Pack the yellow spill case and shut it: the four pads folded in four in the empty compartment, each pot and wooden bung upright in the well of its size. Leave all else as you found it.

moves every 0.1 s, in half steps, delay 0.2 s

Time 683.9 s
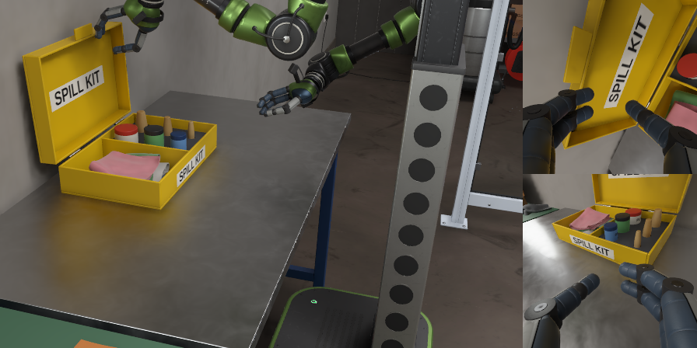C526 R509647656414537464462500592023t500480646i512519647m488520647e620576689 L412594625425563521564577500036t500527646i512474647m488474647e519579593

L459472527482516504500
L468480521486512503500
L482488512
L493492506
hold
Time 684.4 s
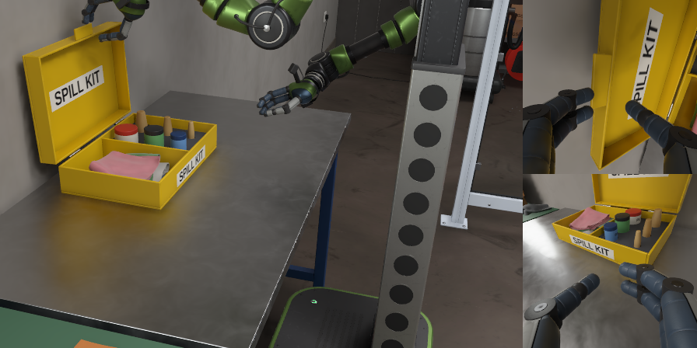C526 R509647656414537464462500592023t500480646i512519647m488520647e620576689 L403589631425563522561578484036t500527646i512474647m488474647e510575598

hold
hold
hold
L496498501
L490498502500500498500
L482500504
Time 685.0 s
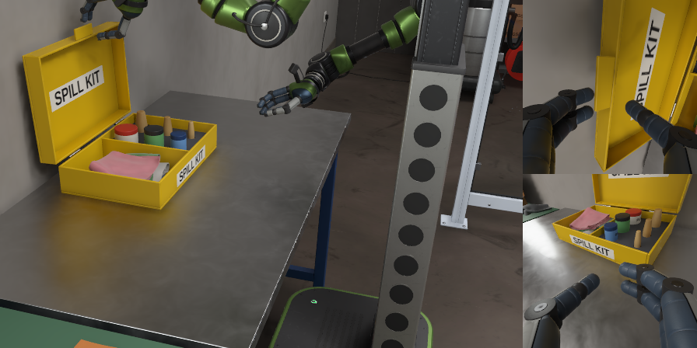C526 R509647656414537464462500592023t500480646i512519647m488520647e620576689 L403588631425563522560578483036t500527646i512474647m488474647e509575598

L478500504497500496500
L475502505497500496500
L473502508497500496500
L475508507499500494500
L479512506499500494500
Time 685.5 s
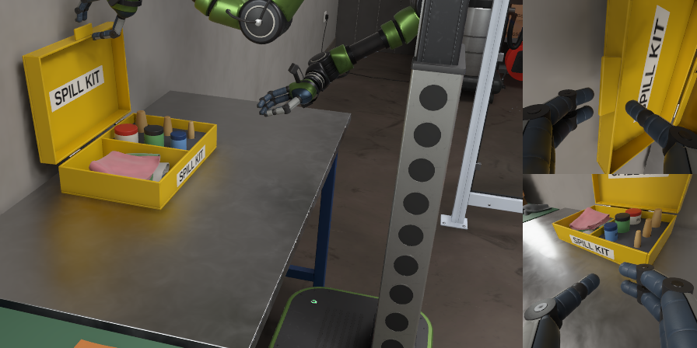C526 R509647656414537464462500592023t500480646i512519647m488520647e620576689 L399589632426564521562577482036t500527646i512474647m488474647e504572599

L486518503498500492500
L490524502
L496526501499500494500
L502528500
L504524499499500496500
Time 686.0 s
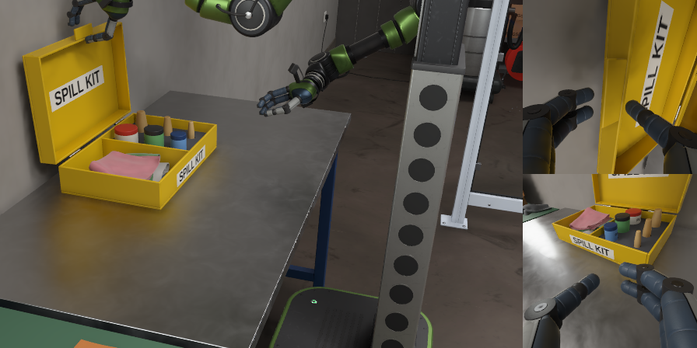C526 R509647656414537464462500592023t500480646i512519647m488520647e620576689 L394593633430568520566573481036t500527646i512474647m488474647e500569601

L506518499
L504510499
hold
hold
hold
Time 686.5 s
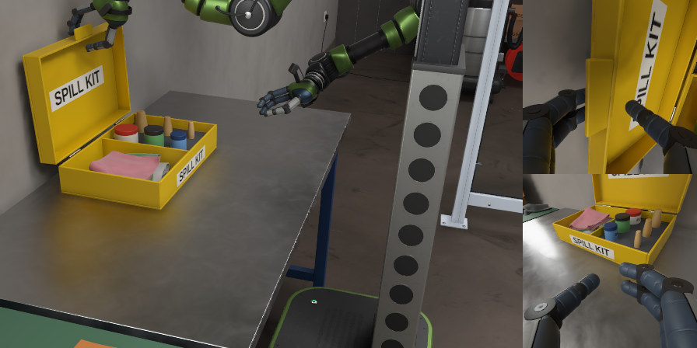C526 R509647656414537464462500592023t500480646i512519647m488520647e620576689 L395597633431569520567572481036t500527646i512474647m488474647e501569600

Lt500495500i500504500m500504500
L500496500t500494500i500505500m500505500
L502494500i500505500m500505500
L504492499t500496500i500505500m500505500
L508490498t500497499i500502500m500502500
L510492498t500491497i500506498m500506498
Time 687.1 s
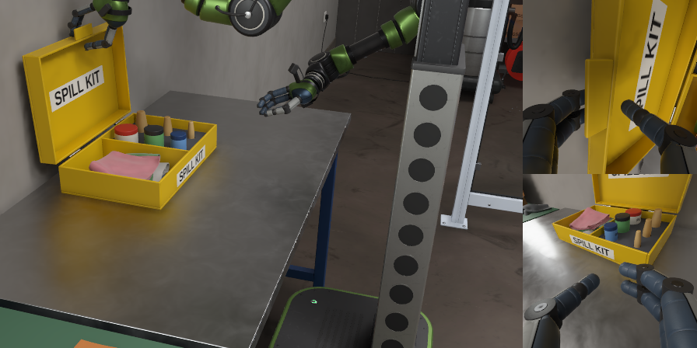C526 R509647656414537464462500592023t500480646i512519647m488520647e620576689 L395596633431569520567572481025t500521646i512479647m488479647e500569601

L515494495t500497499i500502499m500501499
L521496494500500502500t500494499i500505499m500505499
L527496492t500504502i500500501m500500501
L531496492501500504500t500504501
L537498490
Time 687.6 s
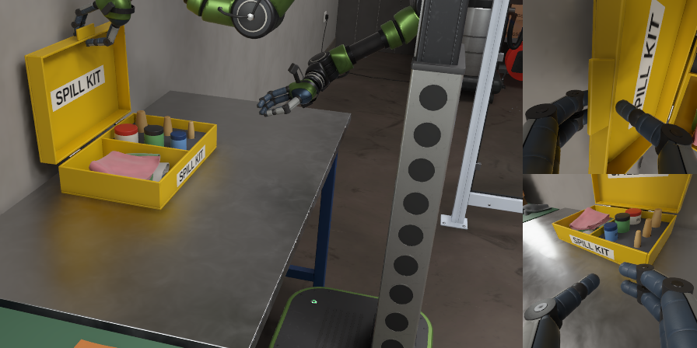C526 R509647656414537464462500592023t500480646i512519647m488520647e620576689 L397595632430569520566572481015t500515644i512482646m488483646e503571600

L541498490501500504500
L546500486
L550502486501500504500i500501500
L552504485501500504500
L550504486501500504500
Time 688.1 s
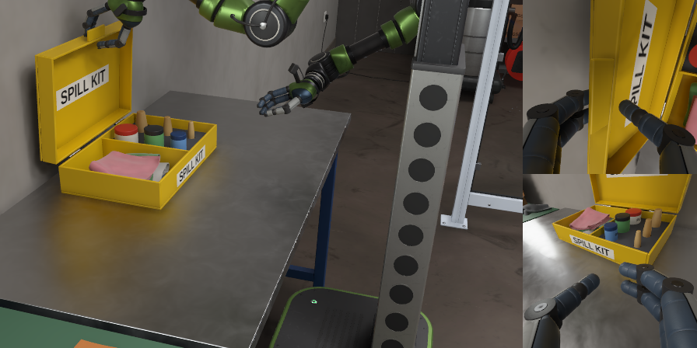C526 R509647656414537464462500592023t500480646i512519647m488520647e620576689 L406595630429567520565574481020t500519645i512481647m488481647e511575597

L550506486501500504500
L550508486
L550510486501500504500
L550512486
L551512487
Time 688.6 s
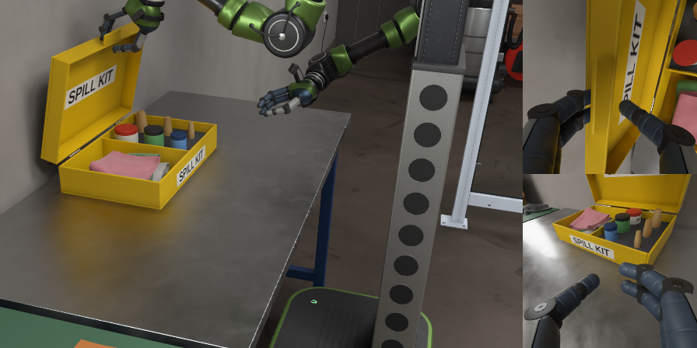C526 R509647656414537464462500592023t500480646i512519647m488520647e620576689 L417597627427565521563576482020t500519645i512482647m488482647e521580594

L549514488500500502500
L547514488
L544516487500500502500
L538514488
L531510492500500502500
